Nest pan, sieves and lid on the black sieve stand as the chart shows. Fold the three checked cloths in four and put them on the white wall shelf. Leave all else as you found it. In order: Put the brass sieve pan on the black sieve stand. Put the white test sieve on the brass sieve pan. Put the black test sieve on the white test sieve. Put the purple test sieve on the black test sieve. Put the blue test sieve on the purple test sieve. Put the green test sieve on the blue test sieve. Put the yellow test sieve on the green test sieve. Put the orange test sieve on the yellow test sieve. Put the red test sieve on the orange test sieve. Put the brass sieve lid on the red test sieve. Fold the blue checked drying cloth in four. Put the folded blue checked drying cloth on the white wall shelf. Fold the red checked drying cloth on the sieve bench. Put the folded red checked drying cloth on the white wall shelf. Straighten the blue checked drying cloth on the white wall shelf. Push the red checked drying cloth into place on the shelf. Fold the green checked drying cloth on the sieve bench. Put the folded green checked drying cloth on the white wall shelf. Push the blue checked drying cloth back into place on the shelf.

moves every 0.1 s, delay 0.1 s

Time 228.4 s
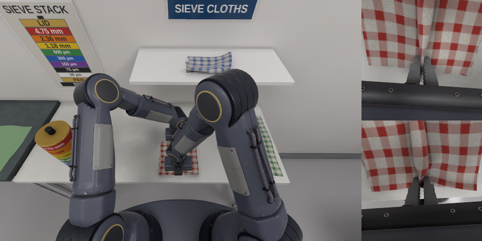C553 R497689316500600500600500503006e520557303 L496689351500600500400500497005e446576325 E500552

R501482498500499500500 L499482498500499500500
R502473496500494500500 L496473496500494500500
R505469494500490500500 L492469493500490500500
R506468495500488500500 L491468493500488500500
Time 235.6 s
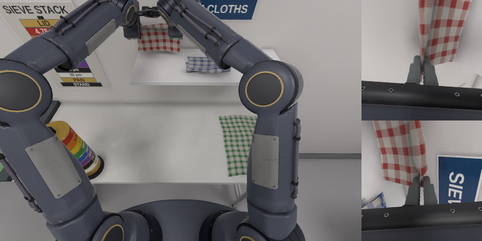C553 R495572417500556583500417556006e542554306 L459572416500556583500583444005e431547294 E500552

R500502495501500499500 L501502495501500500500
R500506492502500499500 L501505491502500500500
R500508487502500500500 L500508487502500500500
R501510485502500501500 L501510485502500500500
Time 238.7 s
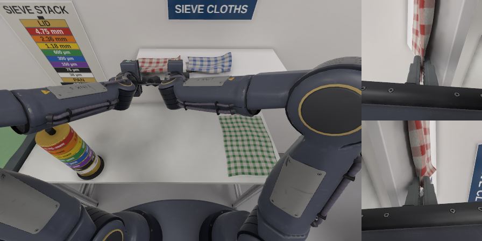C553 R495597383500535594500406535006e549539284 L459597383500534594500594466005e426538268 E500552

R501499499
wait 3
R501499499501500500511 L500499499500500500512
hold
hold
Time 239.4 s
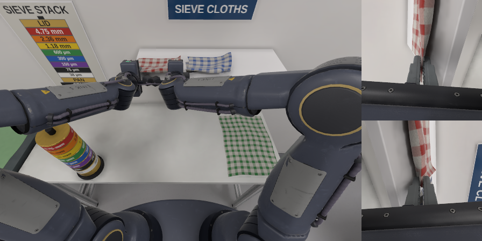C553 R495597383500534594500406534006e549539284 L459597383500534594500594466005e426538268 E500552

hold
hold
R500502498499500500500
hold
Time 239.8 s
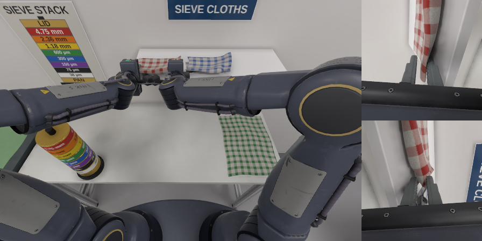C553 R495596383500533594500406533016e549539284 L459596383500533594500594467016e426538268 E500552

hold
R500500492499500500505 L500500491499500500505
R500497485499500500510 L500497484499500500510
R500493476498500500500 L501493476498500500500
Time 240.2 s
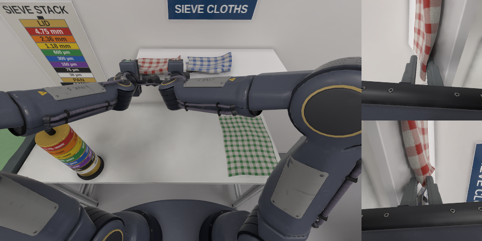C553 R495596380500534594500406534017e550538282 L459595380500533594500594467023e425537265 E500552

R501490472497500500512 L502492472496500500506
R507490474494500500500 L507491474494499500500
R513491478492500500500 L513492478491499500500
R519493481490500500500 L519493482489500500500
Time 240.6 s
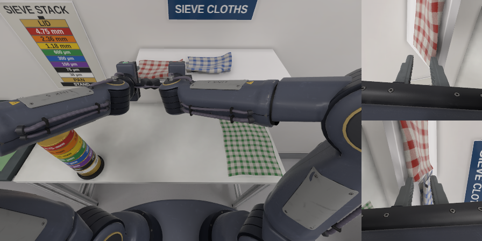C553 R498592370500541591500409541029e557536275 L461592370499541591501591459029e422537256 E500552

R522494482488500500504 L523493483488501500504
R524494484488500500500 L524494484489500500500
R525493486490500500500 L526494485490500500500
R527494490493500500500 L528495489492500500500
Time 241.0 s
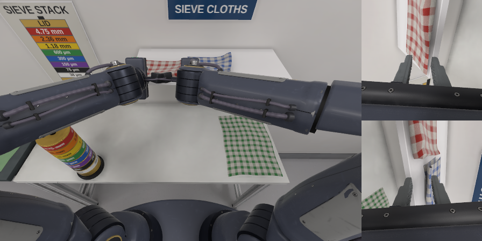C553 R507590364500555584500416555033e564536269 L470589364500554584501584446033e422537256 E500552

R528496493496500500500 L528496493495500500500
R529497495497501500500 L528497495497500500500
R529497495497501500500 L528497495498500500500
R528497495497500500500 L528497495498500500500
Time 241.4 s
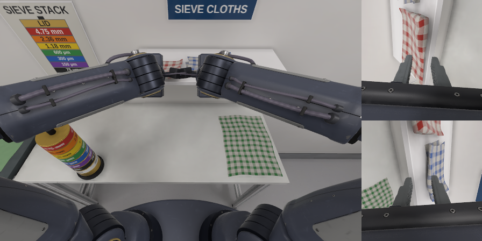C553 R519588361500560580500420560033e572536261 L482588361500560580500580440033e426536261 E500552

R528497495498500500500 L529497495498500500500
R528497495498500500500 L528497495498500500500
R527497495498500500500 L527497495498500500500
R522497496498500500500 L522498496
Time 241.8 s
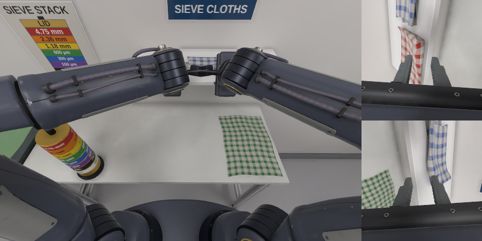C553 R531587360499563578500422563033e578537254 L495587360499563578500578437033e432536268 E500552

R515498497 L515498497499500500500
R507499498 L507498498
hold
R499499498
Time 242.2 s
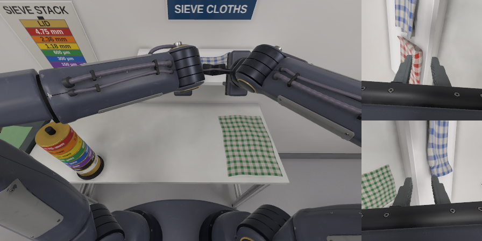C553 R537587359499564577500423564033e580538250 L500587359499564577500577436033e436536271 E500552

hold
hold
hold
L499499498
R499499499
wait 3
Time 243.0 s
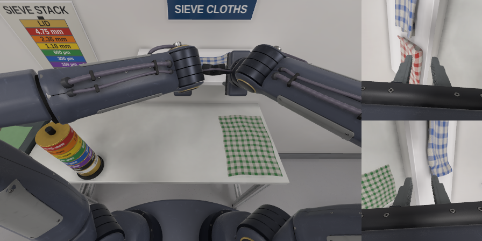C553 R536587359500564577500423564033e580538250 L500587359499564577500577436033e436536271 E500552

R505500497497500500500 L501499502498500500500
R512501495493500500504 L504499506497501500500
R520502493490500500500 L507499511495501500500
R524502491488500500507 L508499513494500500497
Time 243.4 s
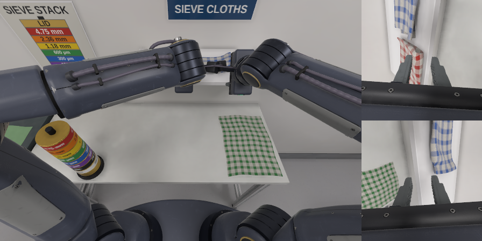C553 R540587358500569572500428569033e580538249 L502586361500567574500574433033e437536273 E500552

R526502490487500500500 L508499514494500500500
R525503491487500499503 L508499514494500500500
R526503490486500499500 L508499515493500500500
R525503490487500500503 L508499514493500500500
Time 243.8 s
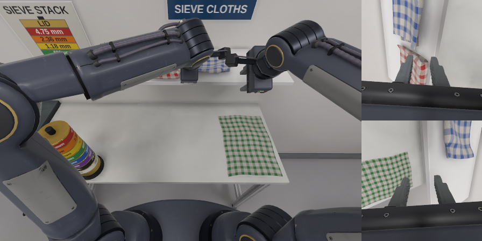C553 R551588354500582557499443582043e580538248 L505586368500574567500567426030e442538280 E500552

R526502490487501500500 L508499514493500500500
R525501490486501500503 L507500513494500500500
R525501490486500500500 L505505513496500499500
R525502490487500500500 L503509512
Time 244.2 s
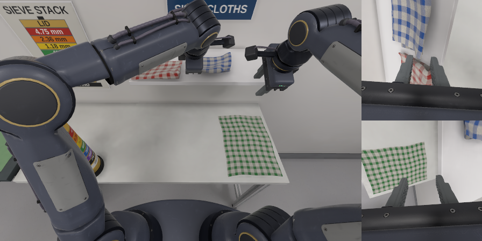C553 R563590350500592539500461592049e579538250 L509587374500581559500559419030e448541288 E500552

R519501492490500500500 L501509509500500500500
R513500494493500500500 L499506505
R506500496 L499503502
hold
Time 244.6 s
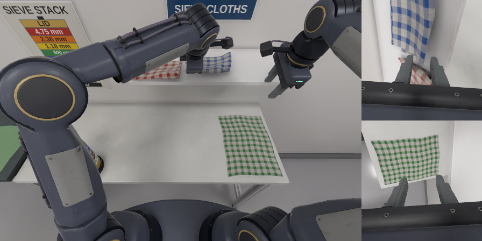C553 R570590348499597526500474597049e578537254 L509590378500581558500558419030e450543292 E500552

hold
hold
L499501500
L499503501
L499505503
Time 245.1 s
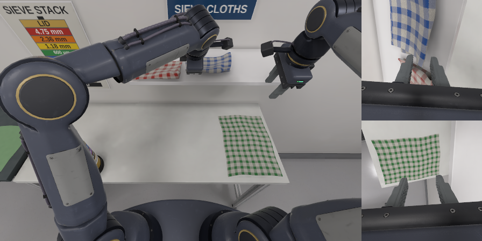C553 R571590348499597526500474597049e578537254 L509591379500581559500559419030e450543292 E500552

L499506504
L499507505
L499507504
L499505503
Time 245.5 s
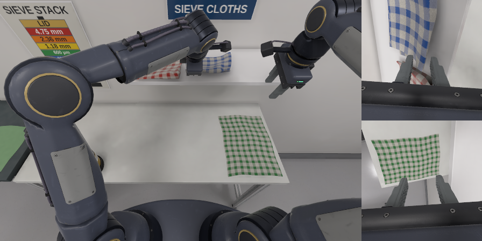C553 R571590348499597526500474597049e578537254 L509594381500581559500559419030e451544294 E500552

L499503502
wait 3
L499499499500500500470
hold
hold
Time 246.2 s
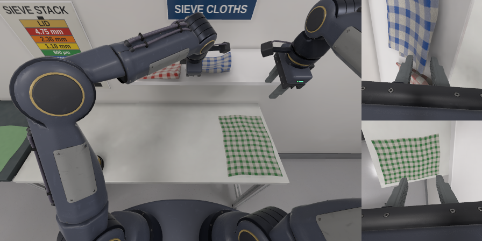C553 R571590348499597526500474597049e578537254 L509595382500581558500558419030e451545295 E500552

hold
hold
hold
hold
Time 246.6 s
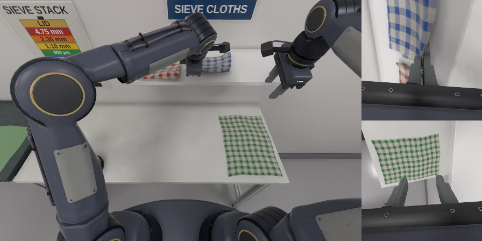C553 R571590348499597526500474597049e578537254 L509595382500581558500558419003e451545295 E500552

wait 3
L500499497503500500500
L500498495506500500500
L499497492509500500500
L499497492511500499500
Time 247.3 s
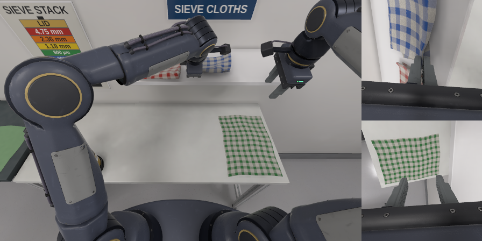C553 R571590348499597526500474597049e578537254 L510595381500579562500562421003e451544293 E500552

L499498493512500500500
L499499494512500500500
R499499499 L499500494512500500500
L499501494512500500500
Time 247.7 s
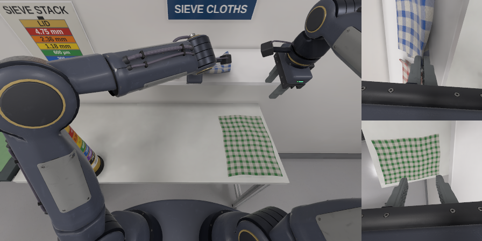C553 R571590348499597526500474597049e578537254 L510595379500567574500574433003e450541287 E500552

L499501495512500500500
L499501495512500500500
L499501495509500500500
L500500496506500500500
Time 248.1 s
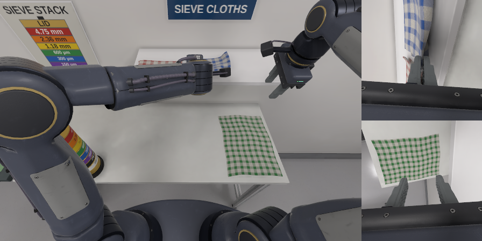C553 R571590348499597526500474597049e578537254 L509595377500552585500585448003e450539282 E500552

L500500498503500500500
hold
hold
hold
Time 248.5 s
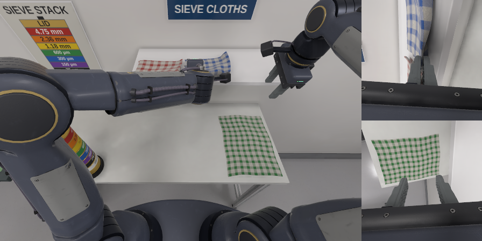C553 R571590348499597526500474597049e578537254 L510596376500547588500588453003e451538282 E500552

R497496506501500499496
R495493514503500499486
R493491522504500500500
R492489527505500500476
